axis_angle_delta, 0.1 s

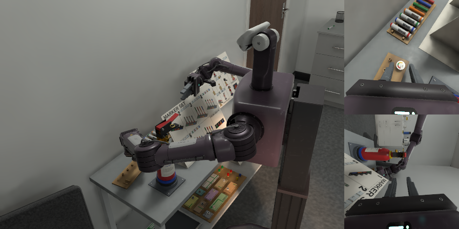R 446 -201 346, 19 97 -14, -8 15 99, 27. L 608 0 68, 15 -55 -82, -96 -27 0, 42. Base. Camera -82 1002 1084, 37 -75 -54, -91 -41 -7

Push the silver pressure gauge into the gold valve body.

right position: 0.0 0.0 0.0
left position: 0.1 0.0 -0.5
base: 0.0 0.0 0.0
